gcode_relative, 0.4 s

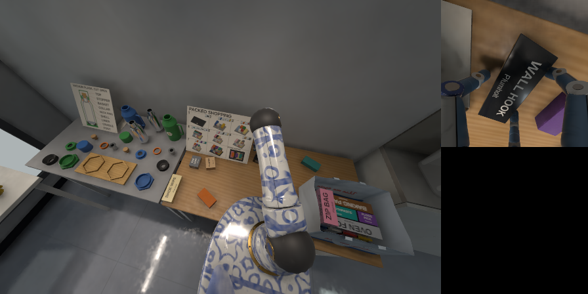R 578 33 28, -1 -2 -100, -25 -97 2, 103, tips 0 -54 147, 55 31 146, -53 30 146. Base. Camera 9 169 847, 55 14 -83, 26 -97 0

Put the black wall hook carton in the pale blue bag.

G91 G1 X0.0 Y0.0 Z0.0 A0.0 B0.0 C0.0 S85.1
M100 (thumb) 0.0 6.9 2.5
M100 (index) -8.3 -4.4 2.0
M100 (middle) 7.3 -3.9 2.0
